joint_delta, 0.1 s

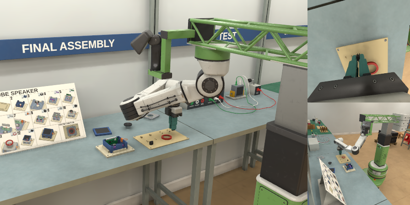R joints -45 65 92 114 -66 -98 -156, 689 -103 45, 0 0 -100, -100 4 0, 10. Torso joints 375. Base. Camera -604 937 732, 78 -55 -31, -57 -82 3

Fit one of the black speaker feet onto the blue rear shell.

R476529486524464491567497 T501 B500500500
